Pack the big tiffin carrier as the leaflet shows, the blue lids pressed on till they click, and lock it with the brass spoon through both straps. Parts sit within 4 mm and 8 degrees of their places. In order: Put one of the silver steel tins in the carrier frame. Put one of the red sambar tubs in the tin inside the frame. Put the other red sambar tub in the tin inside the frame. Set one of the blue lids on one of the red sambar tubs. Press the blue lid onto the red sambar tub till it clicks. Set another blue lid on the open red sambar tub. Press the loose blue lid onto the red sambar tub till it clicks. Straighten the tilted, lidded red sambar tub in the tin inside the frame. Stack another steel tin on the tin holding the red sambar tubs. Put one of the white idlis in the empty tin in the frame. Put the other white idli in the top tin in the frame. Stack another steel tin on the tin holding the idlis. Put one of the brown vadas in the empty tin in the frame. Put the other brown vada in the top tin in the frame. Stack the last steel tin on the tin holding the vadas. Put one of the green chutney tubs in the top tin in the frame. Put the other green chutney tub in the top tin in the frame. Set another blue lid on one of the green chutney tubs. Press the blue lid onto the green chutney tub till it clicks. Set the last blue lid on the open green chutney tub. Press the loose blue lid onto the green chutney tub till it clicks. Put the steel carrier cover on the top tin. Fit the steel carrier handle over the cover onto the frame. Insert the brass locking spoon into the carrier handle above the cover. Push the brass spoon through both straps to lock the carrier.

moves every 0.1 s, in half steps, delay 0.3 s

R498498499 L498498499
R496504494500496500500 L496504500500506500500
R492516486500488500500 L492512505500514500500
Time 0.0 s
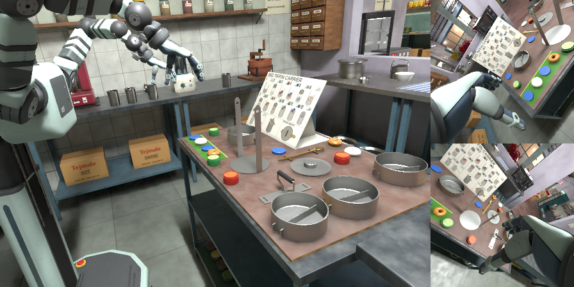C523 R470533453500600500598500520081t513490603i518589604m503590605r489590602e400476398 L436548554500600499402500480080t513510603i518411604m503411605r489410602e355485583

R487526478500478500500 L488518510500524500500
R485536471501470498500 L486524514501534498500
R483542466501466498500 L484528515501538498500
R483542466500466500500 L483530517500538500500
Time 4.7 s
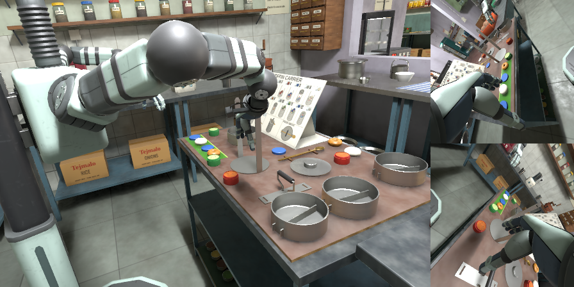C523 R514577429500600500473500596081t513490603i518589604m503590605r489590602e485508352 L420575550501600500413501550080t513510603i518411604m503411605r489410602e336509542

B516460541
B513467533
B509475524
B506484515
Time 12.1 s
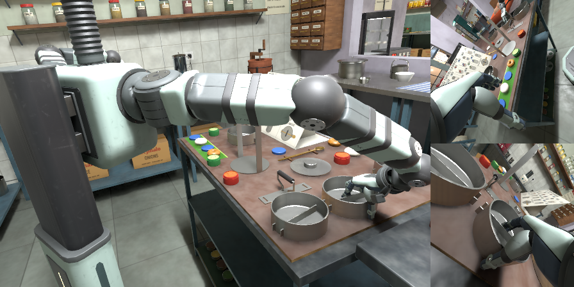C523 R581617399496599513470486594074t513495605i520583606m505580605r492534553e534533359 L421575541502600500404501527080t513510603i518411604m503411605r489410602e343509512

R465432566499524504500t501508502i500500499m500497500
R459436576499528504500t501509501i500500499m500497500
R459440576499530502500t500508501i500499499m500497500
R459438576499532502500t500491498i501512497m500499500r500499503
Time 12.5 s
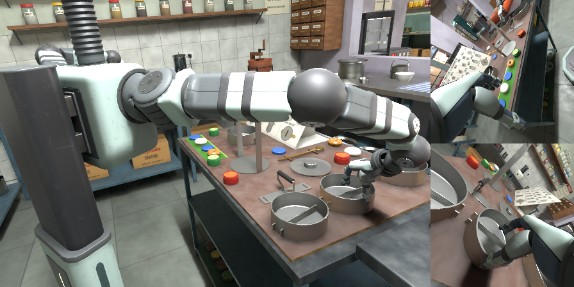C523 R579606405497599513480486597065t512498606i520576608m505575605r492535553e531530352 L421575540501600500404501527080t513510603i518411604m503411605r489410602e343509512

R458436572501532503500t500491498i501510497m500496500
R457432569501532503500t500493498i501509497m500495500
R466444549501526503500i500504498m500495500
R484474520t500502499i500503498m500495500
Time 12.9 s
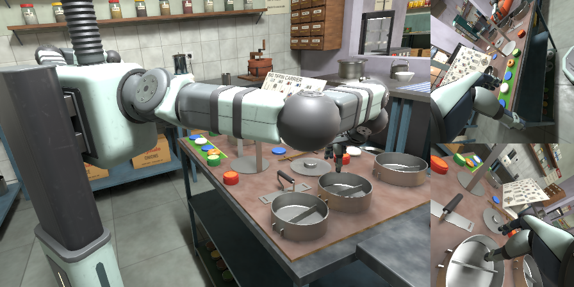C523 R572594420498599513499487599052t513507607i519573608m505572605r492534552e526537345 L421575540502600500404501527080t513510603i518411604m503411605r489410602e343509512

Rt500503499i500503498m500495500
Rt500503500i500506498m500495500
R499498497500500500500t500505500i500508498m500495500
Rt500506500m500495500
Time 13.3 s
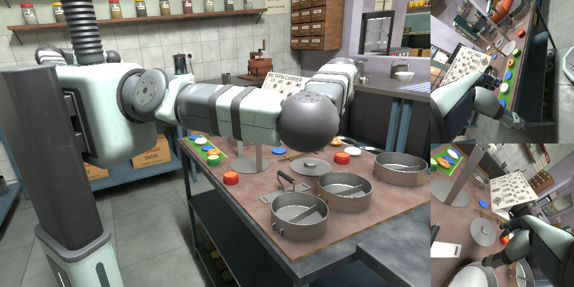C523 R564582433500599514520487597061t513499605i520580607m505566605r492533555e526537344 L421575541502600500404501527080t513510603i518411604m503411605r489410602e343509512

Rm500495500
Rt500498500i500496500m500507500
Rt500493500m500521500
Rt500489500i500497500m500524500
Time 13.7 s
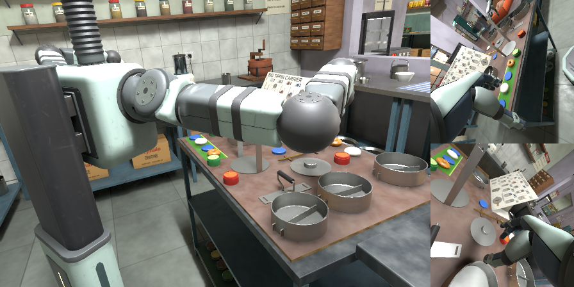C523 R564582432499599514521487597055t513505605i520585606m505560605r492533555e526537344 L421575540501600500404501527080t513510603i518411604m503411605r489410602e343509512

Rt500489499i500504499m500520499
Rt500489499i500508499m500514500
Rm500508500
Rm500504500
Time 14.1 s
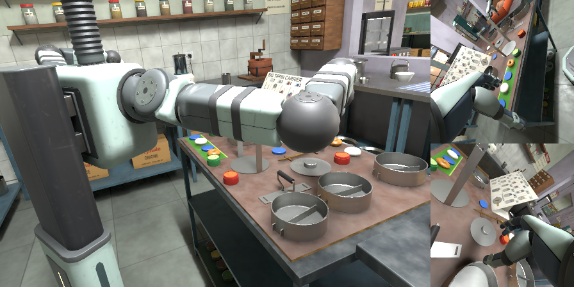C523 R564582432499599514520487597066t513500605i519581606m505576606r492533555e526537344 L421575541502600500404501527080t513510603i518411604m503411605r489410602e343509512

hold
hold
hold
hold
hold
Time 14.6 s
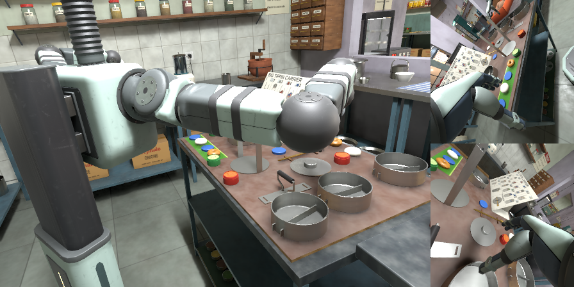C523 R564582432499599514520487597081t513490603i520589604m505589605r492533555e526537344 L421575541502600500404501527080t513510603i518411604m503411605r489410602e343509512

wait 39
R508504486500492500500
R515510471501484498500
R524516458501478498500
R530520449501472498500
R534522444499468497500
R534524444499466497500
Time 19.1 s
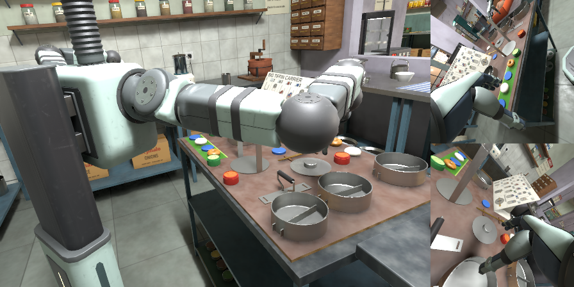C523 R566583430499599514515487598081t513490603i520589604m505589605r492533555e526537344 L421575541502600500404501527080t513510603i518411604m503411605r489410602e343509512

R532526444499468497500
R532530444499468497500
R529534451501472498500
R524538460501476498500
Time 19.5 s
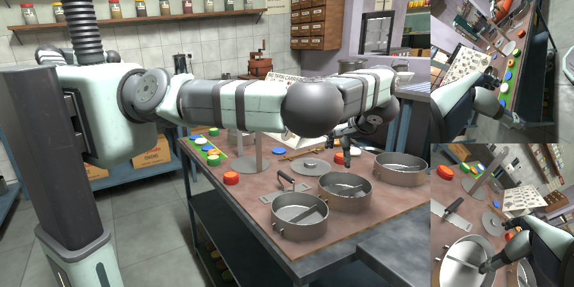C523 R574589417497599513488486598081t513490603i520589604m505589605r492533555e528532347 L421575540502600500404501527080t513510603i518411604m503411605r489410602e343509512

R512542473498484499500
R503540486498492499500
R500524496
R499506497
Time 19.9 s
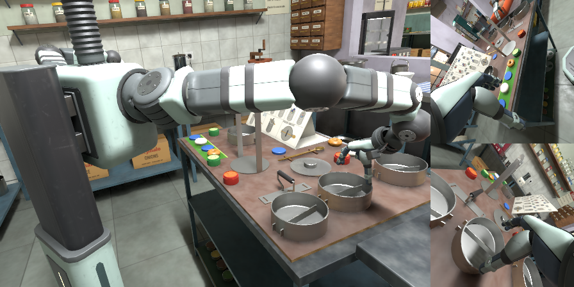C523 R581597407495599512468487594081t513489603i520589604m505589605r492533555e533525357 L421575541502600500404501527080t513510603i518411604m503411605r489410602e343509512

hold
hold
hold
hold
hold
